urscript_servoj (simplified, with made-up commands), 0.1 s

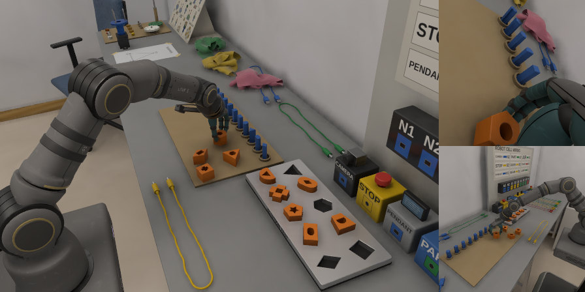R joints -17 40 19 84 -4 22 -14, 530 322 43, 0 -1 -100, 70 71 -1, 34, tips 13 14 104, 20 62 105, 6 61 105. Torso joints 525. Base. Camera 249 -567 635, 25 79 -56, 94 -34 -7
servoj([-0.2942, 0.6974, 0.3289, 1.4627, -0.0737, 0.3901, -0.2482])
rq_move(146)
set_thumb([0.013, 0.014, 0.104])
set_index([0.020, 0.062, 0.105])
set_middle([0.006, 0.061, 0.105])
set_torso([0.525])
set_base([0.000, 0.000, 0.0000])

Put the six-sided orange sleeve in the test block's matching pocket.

servoj([-0.2820, 0.5972, 0.3179, 1.4546, -0.0619, 0.4809, -0.2135])
rq_move(193)
set_thumb([0.015, 0.037, 0.099])
set_index([0.019, 0.051, 0.103])
set_middle([0.005, 0.050, 0.102])
set_base([0.000, 0.000, -0.0001])
